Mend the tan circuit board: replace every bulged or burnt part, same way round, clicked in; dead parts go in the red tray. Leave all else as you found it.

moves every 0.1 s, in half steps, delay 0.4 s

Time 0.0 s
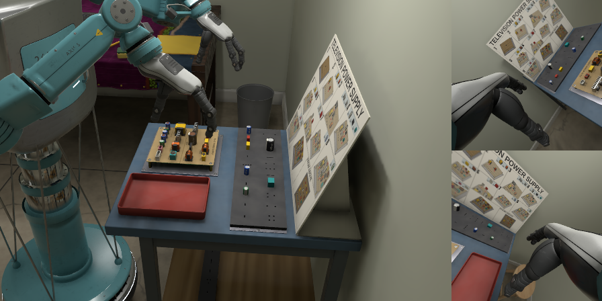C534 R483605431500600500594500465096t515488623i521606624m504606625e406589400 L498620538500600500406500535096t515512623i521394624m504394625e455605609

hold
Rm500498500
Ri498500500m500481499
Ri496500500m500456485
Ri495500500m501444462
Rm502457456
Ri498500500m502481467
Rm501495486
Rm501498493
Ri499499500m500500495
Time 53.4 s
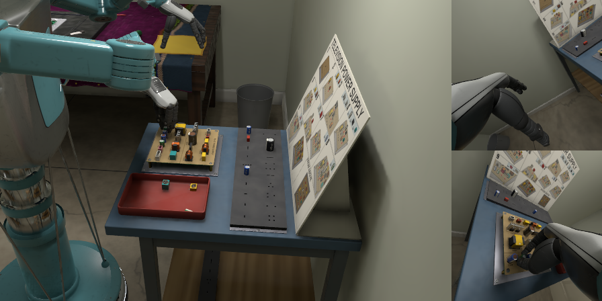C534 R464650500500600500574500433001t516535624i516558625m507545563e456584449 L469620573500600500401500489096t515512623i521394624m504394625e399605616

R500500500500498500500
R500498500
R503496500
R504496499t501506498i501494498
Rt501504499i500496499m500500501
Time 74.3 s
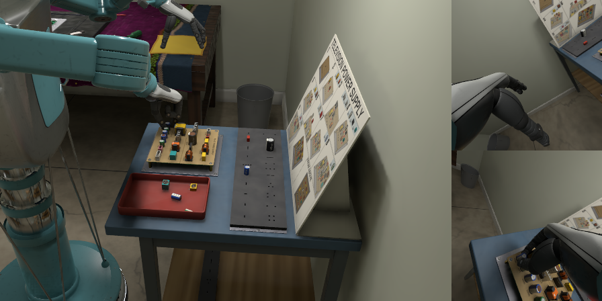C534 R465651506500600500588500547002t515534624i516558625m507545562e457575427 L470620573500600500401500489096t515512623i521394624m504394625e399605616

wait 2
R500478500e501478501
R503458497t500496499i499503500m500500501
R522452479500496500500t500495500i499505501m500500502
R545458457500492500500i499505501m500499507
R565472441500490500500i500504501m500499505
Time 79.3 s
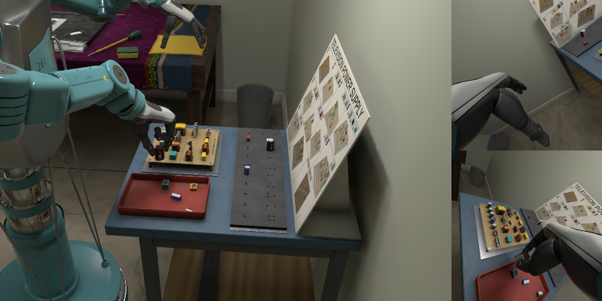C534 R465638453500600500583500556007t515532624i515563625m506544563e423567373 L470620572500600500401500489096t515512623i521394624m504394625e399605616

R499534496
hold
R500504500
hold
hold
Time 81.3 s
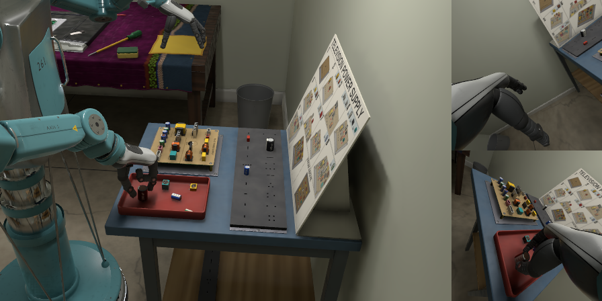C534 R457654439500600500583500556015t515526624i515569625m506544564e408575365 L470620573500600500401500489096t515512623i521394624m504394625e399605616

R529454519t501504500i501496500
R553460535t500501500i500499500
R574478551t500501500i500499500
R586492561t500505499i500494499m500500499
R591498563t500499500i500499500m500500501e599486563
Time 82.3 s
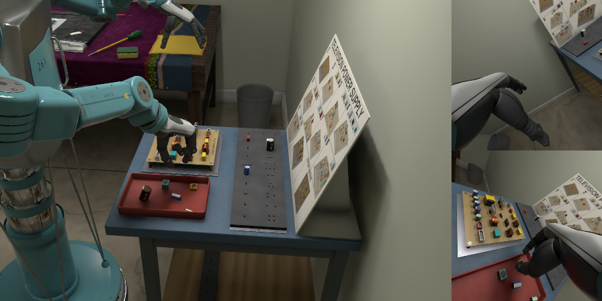C534 R479643454499600500583500556012t515527624i515566625m507543574e428572376 L470620573500600500401500489096t515512623i521394624m504394625e399605616

R591498560e553496585
R591498560
R591498560
R591498560
R588498557
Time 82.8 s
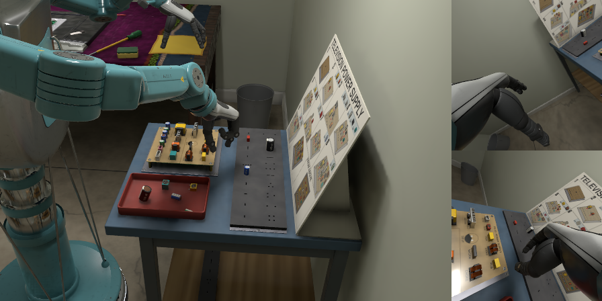C534 R503642470499600500583501556014t515526625i516567626m507543574e446570396 L470620573500600500401500489096t515512623i521394624m504394625e399605616

R578498550
R560500537
R538504522
R520506509
R507506502
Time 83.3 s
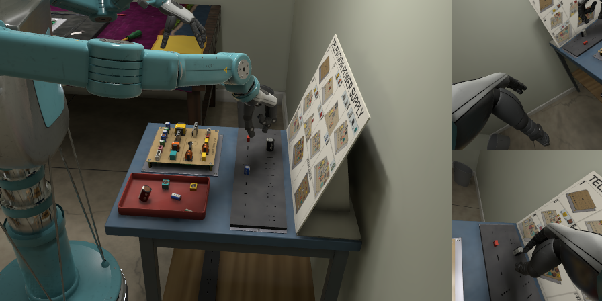C534 R527642486499600500583500557014t515526625i516567626m507543574e456574421 L470620573500600500401500489096t515512623i521394624m504394625e399605616

hold
hold
hold
hold
hold
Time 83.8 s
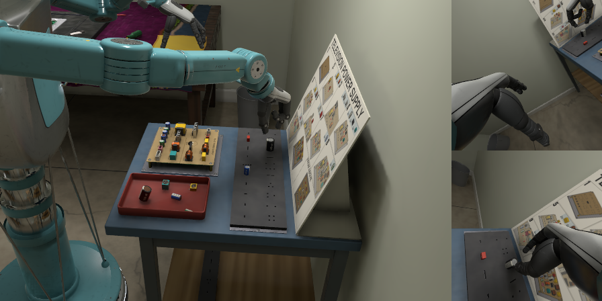C534 R534642491500600500583500556014t515526625i516567626m507543574e458579435 L470620573500600500401500489096t515512623i521394624m504394625e399605616

R500516497
R499534496
R499542499
R500536500
R500528500
R500522500t500504500i500495500
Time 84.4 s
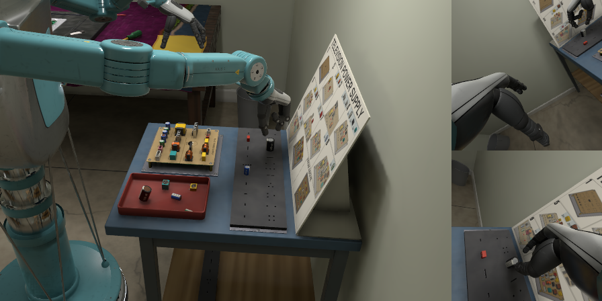C534 R534645490500600500583500556014t515526625i516567626m507543574e458579434 L469620573500600500401500489096t515512623i521394624m504394625e399605616

R500514500t500506500i500493500
R500508500t500506500
Rt500501499
Rt500505498i501493498m500500499
Rt501510497i502488496m500500497
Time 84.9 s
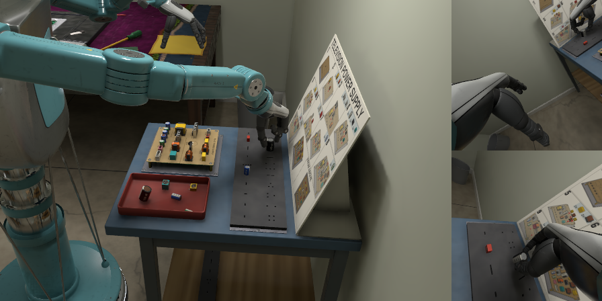C534 R534653490500600500583500556012t515528625i516565626m507543574e457585437 L470620573500600500401500489096t515512623i521394624m504394625e399605616

Rt501514496i502486495
Rm500500497
R500492500t501514496m500500497e503488500
R500474500i502487496m500500497
R500452500m500500497
R497440500
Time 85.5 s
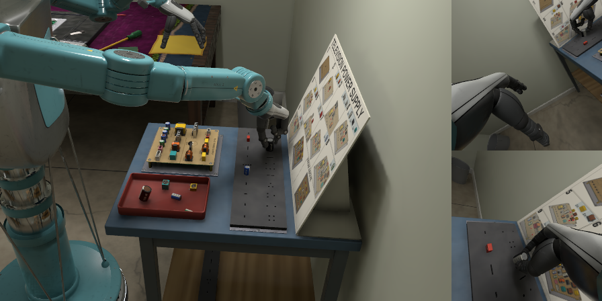C534 R534653490500600500583500556008t515530624i515561626m507543572e457586437 L470620573500600500401500489096t515512623i521394624m504394625e399605616

R482442501t501510498i502490497m500500497
R455452499t500506499i501494498m500500497
R425470497499498501500t500507499i501493498e493446432
R404486495t501509498i501492498m500501498
R394498496t501511497i501490497m500501498
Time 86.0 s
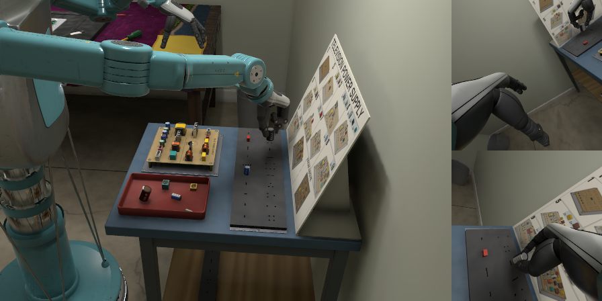C534 R533643490500600500583500556008t515530624i515561626m507544568e458580434 L470620573500600500401500489096t515512623i521394624m504394625e399605616

R391502496t501512497i502489497
R393500498t501513496i502487496e484482452
R393500498t501513496i502486495e485490459
R398508498e488500467
R410518498e491512476
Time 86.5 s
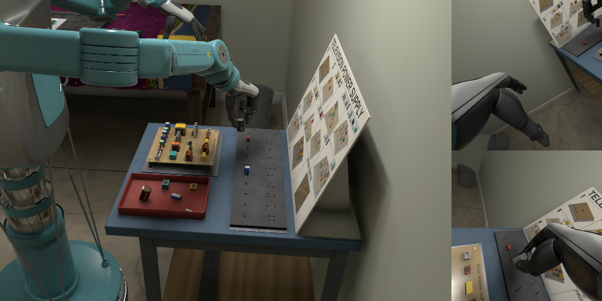C534 R511638489501600500582500557008t515530624i515562626m507545564e456568417 L470620573500600500401500489096t515512623i521394624m504394625e399605616

R434530500t501514496i502487496e496520487
R467538501e500524497
R492536500t501512497i502489497m500501499e503520506
R500522500t501508498i501493498
R500510500t501506498i501494498m499500500
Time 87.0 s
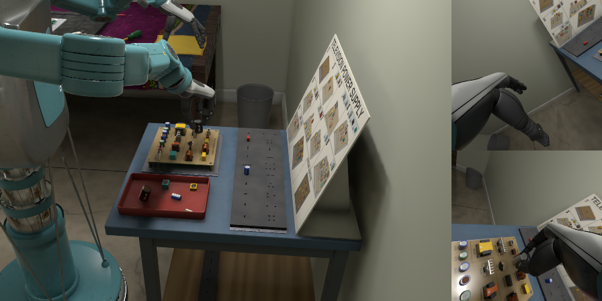C534 R485640489500600500582500557008t515530624i515561625m507545563e452567407 L470620573500600500401500489096t515512623i521394624m504394625e399605616

Rm500499501
Rm500499502
hold
hold
hold
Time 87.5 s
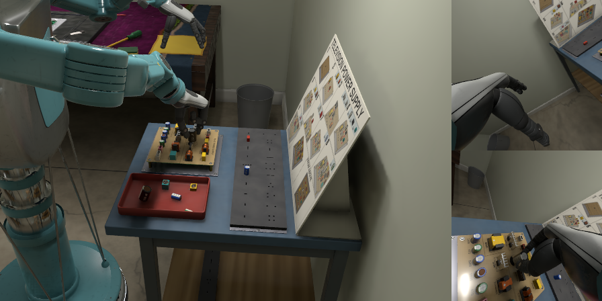C534 R483646489500600500582500557009t515530624i515562626m506545563e452571407 L470620573500600500401500489096t515512623i521394624m504394625e399605616

R501504501
R503508503
R503510503501498499500
R501508501
R500504500500500500500
R499502501
R497502500
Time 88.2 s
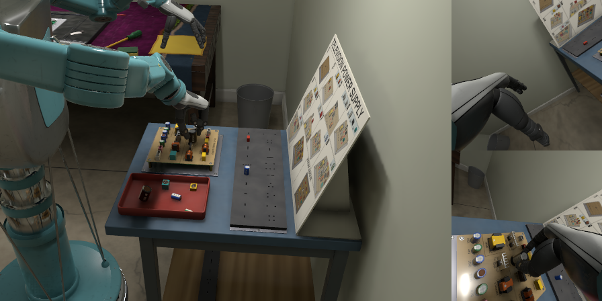C534 R483647489500600500582500557009t515530624i515562625m507544564e452572408 L470620573500600500401500489096t515512623i521394624m504394625e399605616

hold
R497502497
R497502497
R500500500
R501500501
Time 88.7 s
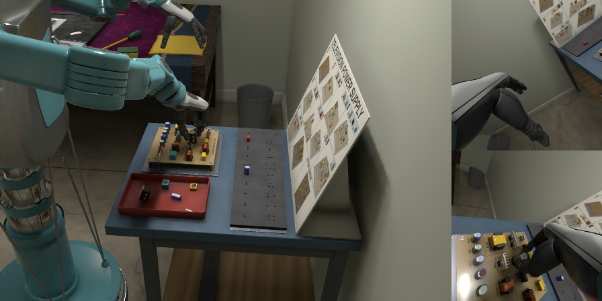C534 R483648489500600500582500558009t515530624i515562625m507544564e452572408 L470620573500600500401500489096t515512623i521394624m504394625e399605616

hold
hold
R500504500t501510498i502489497
R500508500t501512497i502487496
R500510500t501513497i502486496m500500499
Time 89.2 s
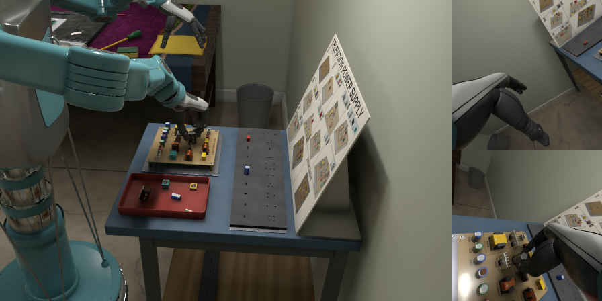C534 R483649489500600500582500557009t515530624i515562625m507544564e452573408 L470620573500600500401500489096t515512623i521394624m504394625e399605616

R500512500t501514496i502486495
R500514500t502517495i503483494
R500516500t502520494i503481493m500501499
Rt503523492i504479492
Rt503525491i504477491
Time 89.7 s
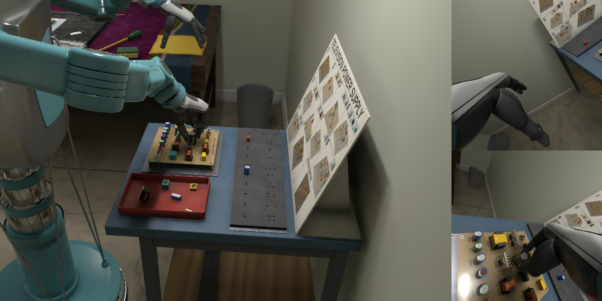C534 R483649489500600500582500557008t515530624i515561625m507544564e452573408 L469620573500600500401500489096t515512623i521394624m504394625e399605616

Rt503528490i504475489
R499514499t503527490
hold
Ri501474489
R497516503
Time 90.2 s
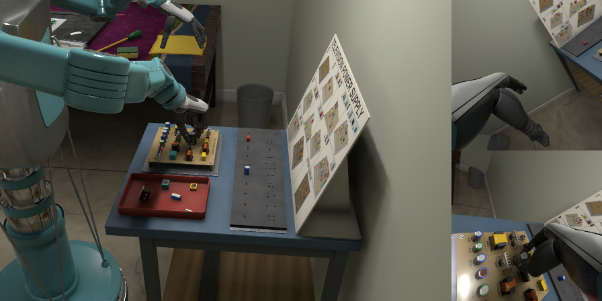C534 R483650489501600500582499557007t515531624i516561625m507545563e452574408 L469620572500600500401500489096t515512623i521394624m504394625e399605616

R497518503
R497518500t505527490
Rt504527490
hold
hold
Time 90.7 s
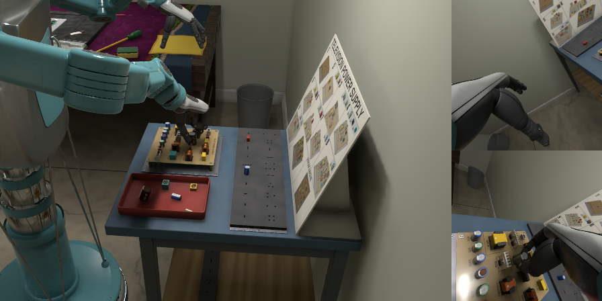C534 R483650489501600500582499557007t514530624i517560625m507545563e452574408 L469620572500600500401500489096t515512623i521394624m504394625e399605616

R499510499
R499504499t503521493i502480492
R500502500t501507498i501493498
R500500500t500499500i501500500
R499498499t500499500i501501500
R499496499t500498500i500501500
R500496500t500498500i500501500
Rt500497500i500502500
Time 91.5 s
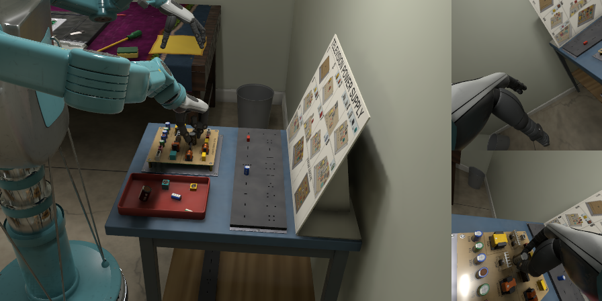C534 R483650489500600500582500558008t513530624i516561625m507545563e452574408 L470620573500600500401500489096t515512623i521394624m504394625e399605616

Rt500499500i500502499
Ri500501499
Rt501500500i500501500m500499505
R500488500i499501500m500499506
R501468501500502500500i499501500m500500506
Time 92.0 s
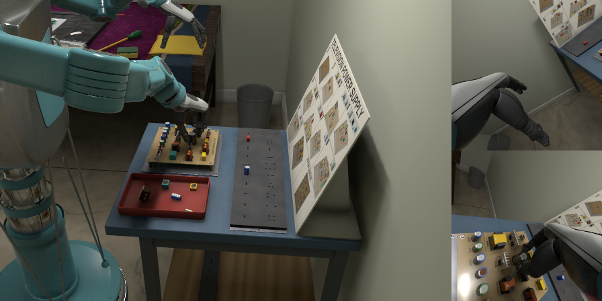C534 R483649489500600500582500558013t513527624i517564626m507545563e452573407 L470620573500600500401500489096t515512623i521394624m504394625e399605616

R508460506500520500500t501505500i499496500m499499508e505476514
R524470513500548500500i499497500e515488539
R532486519500568500500i500496500e521504563
R536498521500574500500t501499500i500499500m500500501e522514575
R531502518500564500500t501504499i501494499m500500499e517514567
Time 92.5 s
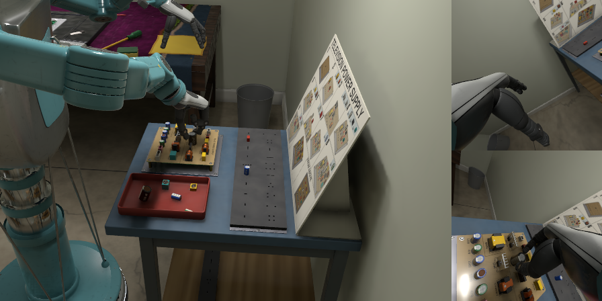C534 R483646489500600500582500557013t514527624i516566625m507544568e452572407 L470620573500600500401500489096t515512623i521394624m504394625e399605616

R522504512499546499500t500501500i500499500m500501500
R514504506499528499500t500502499i500497499
R506506503t500508498i501492498m500500498
R501506501500504500500t500499500i500501500m500500501
Rt500503499i500497499m500500499
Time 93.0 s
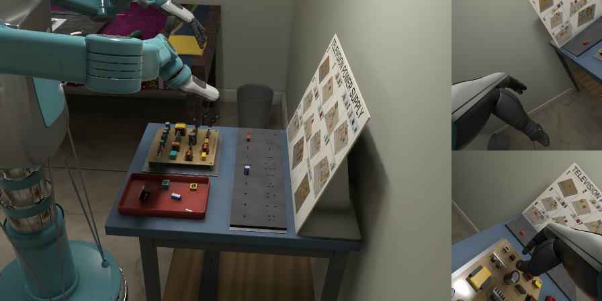C534 R490642493500600500600500507007t515531624i516562625m506543574e457572421 L470620573500600500401500489096t515512623i521394624m504394625e399605616

Rt500496502i499505502m500500501
R500500500t500500501i500499500
Rt501505499i501495499m500500498
Rt500499500i500502500m500500501
Ri499504501m500500501
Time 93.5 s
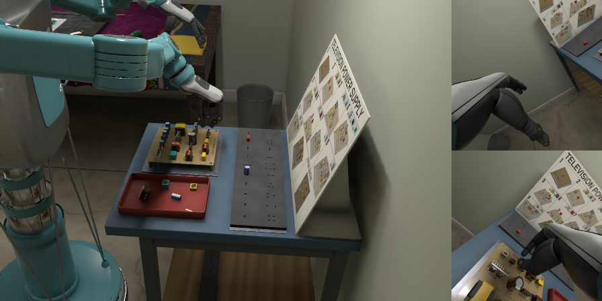C534 R492643494500600500600500493001t515535623i516557624m506544574e457574426 L470620573500600500401500489096t515512623i521394624m504394625e399605616

hold
hold
R500510500
R500520500
R500530500
R500534500
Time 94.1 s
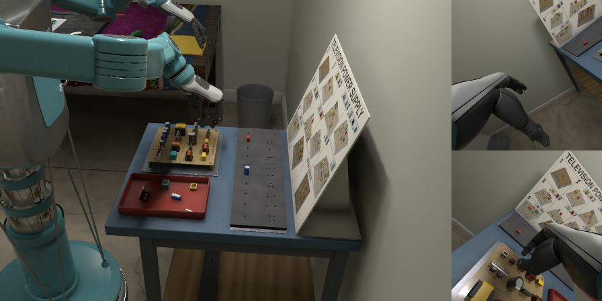C534 R492643494500600500600500494003t515534624i516559625m506544574e457574426 L470620573500600500401500489096t515512623i521394624m504394625e399605616

R501528499
R501522499t500501500i500498500
R500514500t500503500i501496500
R500508500i501496500
Rt500503500i501495500
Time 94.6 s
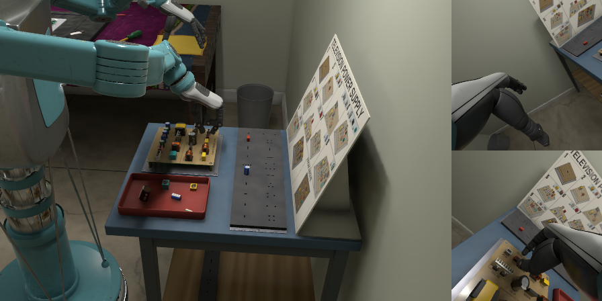C534 R492649494500600500600500494004t515533624i516560625m506544574e457577427 L470620573500600500401500489096t515512623i521394624m504394625e399605616

Rt500498500i500496500
Rt500499500i500497500
Rt500505499i500495498m500500499
Rt501511497i502490496m500500497
Rt501514495i502487494
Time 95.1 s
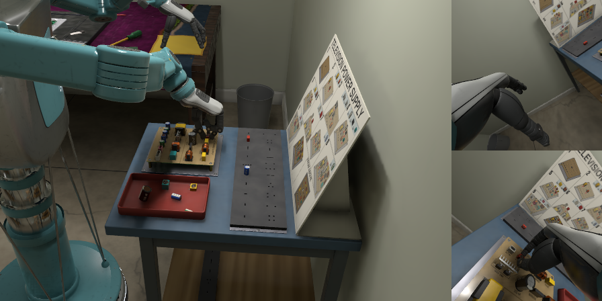C534 R492652494500600500600500494000t515535624i516556626m506544574e457579427 L470620573500600500401500489096t515512623i521394624m504394625e399605616

R499496501t501513496m500500497
R499490501t501513496i502487495m500500497
R500486500m500500497e501486499
R500480500m500500497e501482499
R500468500m500500497e501478499
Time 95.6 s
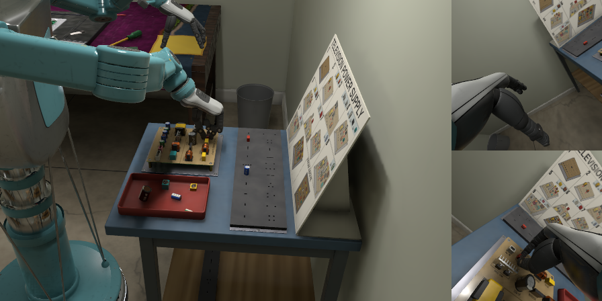C534 R493652494500600500600500494000t516536624i516554625m506544572e457579427 L470620573500600500401500489096t515512623i521394624m504394625e399605616

R496460487
R491458464m500500497
R483468439
R479484418m500500497
R474496403e469488407
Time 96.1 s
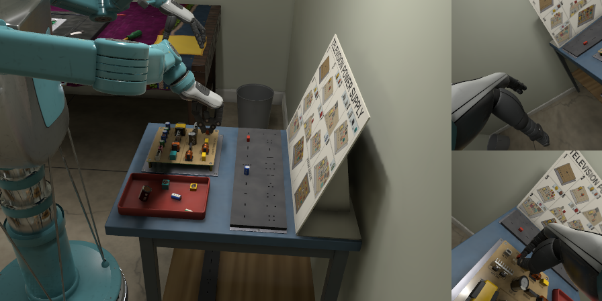C534 R492646494500600500600500494000t515536624i516554625m506544567e457576427 L470620573500600500401500489096t515512623i521394624m504394625e399605616

R472500399e461488404
R474500400m500501499e454490406
R474502400e445494408
R474500400e437496411
R472500399e427498412
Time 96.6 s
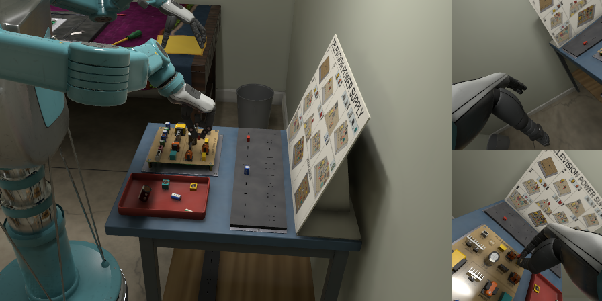C534 R487641474500600500600500494000t515536624i516554625m506544564e453571409 L470620573500600500401500489096t515512623i521394624m504394625e399605616

R472502399e418504418
R474500400e410504423
R476512412e416508439
R480532430e437514460
R488546456e465514478
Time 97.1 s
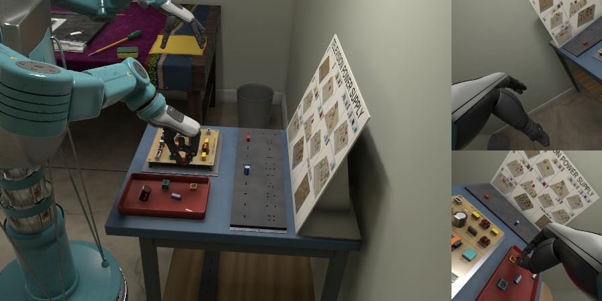C534 R480641448500600500600500494000t515536624i516554625m506545563e437570384 L470620573500600500401500489096t515512623i521394624m504394625e399605616

R496546482
R499532496
R500514500
hold
hold
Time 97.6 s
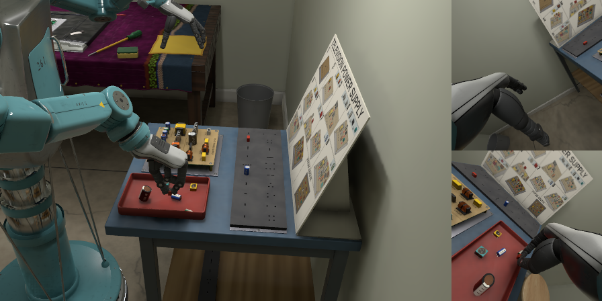C534 R475648430500600500600500494000t515536624i516554625m506545563e419572370 L470620573500600500401500489096t515512623i521394624m504394625e399605616

R500514500
R500528500
R500528500
R501518501t501510497i502490496
R500512500t500503499i500497499
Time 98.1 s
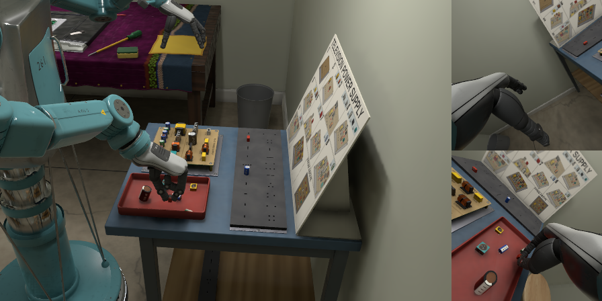C534 R475651430500600500600500494000t515536624i516554625m506545563e420574371 L470620573500600500401500489096t515512623i521394624m504394625e399605616

R500508500t500499500i500501500
Rt500499500i500501500
Rt500498500i500502500
Rt500498500i499502500
Rt500494500i499508500m500500502
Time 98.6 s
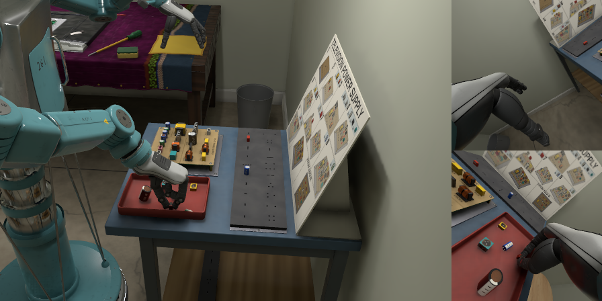C534 R475656430500600500600500494000t515536624i516554625m506545563e421576372 L470620573500600500401500489096t515512623i521394624m504394625e399605616

Rm500501504
Rt500497500m500499505
R500490500m500498507
R499472501
R503452506i500501500m500499504
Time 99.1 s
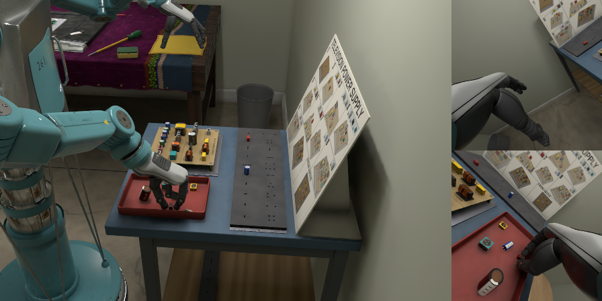C534 R475656430500600500600500494006t515531624i516560625m506545564e421576372 L470620573500600500401500489096t515512623i521394624m504394625e399605616

R510440513m500500502
R522448534i500499500m500500503e529476516
R540472564t501505499i501494498m500500501e568484545
R552490583t500501500i500497500m500500501e588490566
R555498589t500501500i500498500e587494577
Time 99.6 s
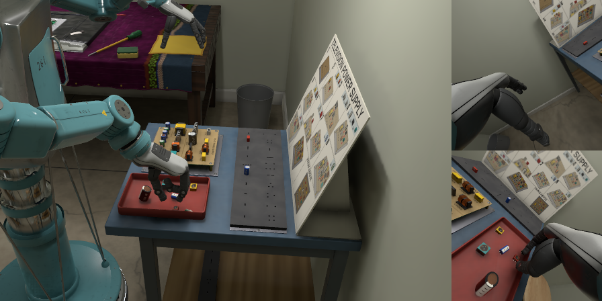C534 R475649431500600500600500494010t515529624i515564626m506543572e420574371 L469620573500600500401500489096t515512623i521394624m504394625e399605616

R555500589t500505499i500495499m500500499e579500582
R555500589t500502500i500499500m500500501e569502584
R555500589t500503499i500496499m500501500e559502582
R555500589t500498501i500503501m500500501e552504586
R555500589t500501500i500499500e545506587
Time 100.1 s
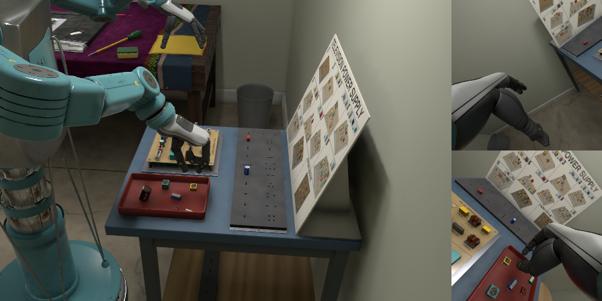C534 R487644449500600500600500494006t515531624i516561625m507543574e436570383 L470620573500600500401500489096t515512623i521394624m504394625e399605616

R555500589t501505499i501495499m500500498e538508588
R556500587t500499500i500501500m499500500e531510590
R556500587500498497500t500498501e525510595
R555500586i499505501m500500501e519512598
R552500583
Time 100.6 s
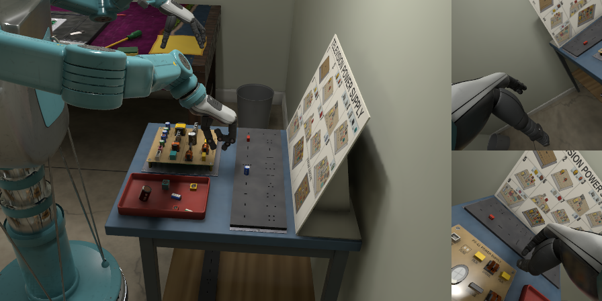C534 R502644472499600500600501493002t515534624i516559625m507543574e452571406 L470620573500600500401500489096t515512623i521394624m504394625e399605616

R544500569501500499500
R533500552
R521502530
R508506511
R501506501
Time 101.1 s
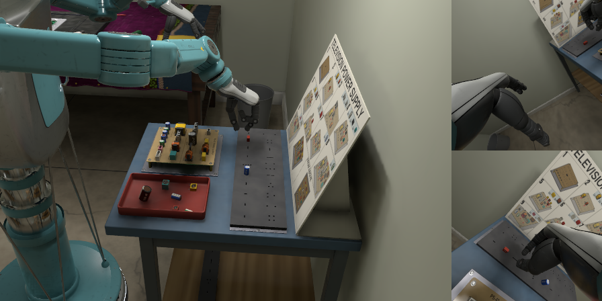C534 R516644495500600500600500494004t515533624i516560625m506544574e458574432 L470620573500600500401500489096t515512623i521394624m504394625e399605616

hold
hold
hold
hold
hold
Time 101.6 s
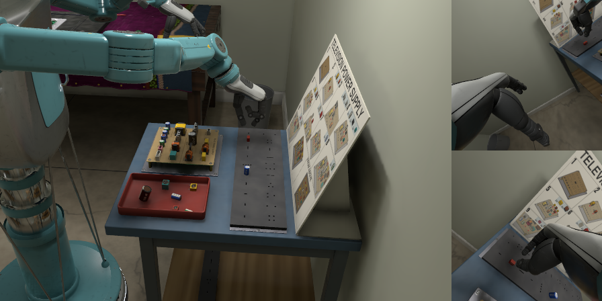C534 R519645501500600500600500494004t515533624i516560625m506544574e458577441 L470620573500600500401500489096t515512623i521394624m504394625e399605616

R501516499
R503532497
R501540499
R500538500
R500530500
R500520500t500503500i500498500
R500512500t500506500i500496500
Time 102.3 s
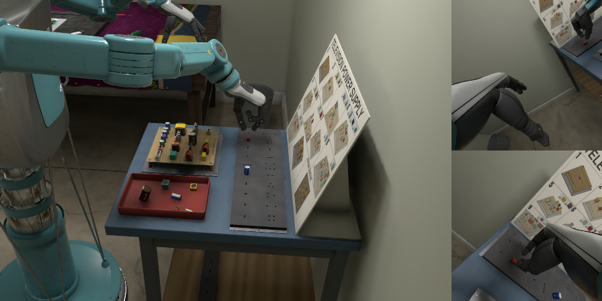C534 R520649500500600500600500494004t515533624i516560625m506544574e458579442 L470620573500600500401500489096t515512623i521394624m504394625e399605616

R500508500
Rt500505500i501496500
Rt500501500i500499500
Rt500505498i500496498m500500499
Rt501509497i501492497m500500497
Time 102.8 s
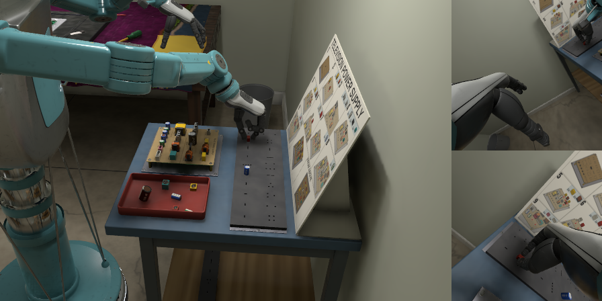C534 R520655500500600500600500494000t515536625i516558625m506544574e457583443 L470620573500600500401500489096t515512623i521394624m504394625e399605616

hold
R500490500t501509497m500500497e501488499
R500474500i501492497m500500497e503476494
R500454500m500500497
R499444501m500500497
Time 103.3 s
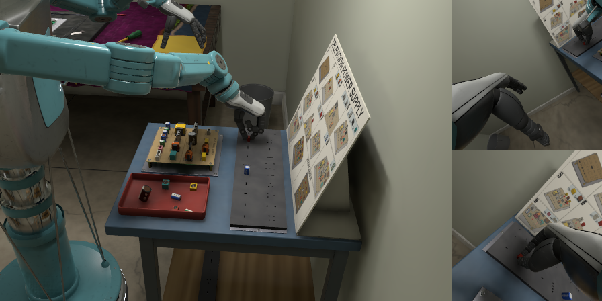C534 R520656500500600500600500494000t515538624i516556625m506544572e457584443 L470620573500600500401500489096t515512623i521394624m504394625e399605616

R483444497
R455452491m500500497
R428468483e502466451
R408486480e500474450
R403504480m500500497e498488460
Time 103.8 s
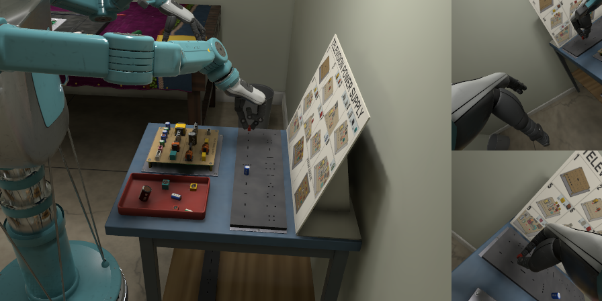C534 R519646501501600500600499494000t515538624i516556625m507544568e458578441 L470620573500600500401500489096t515512623i521394624m504394625e399605616

R410518481
R435530484
R469540494m500501499
R492536500
R499522501
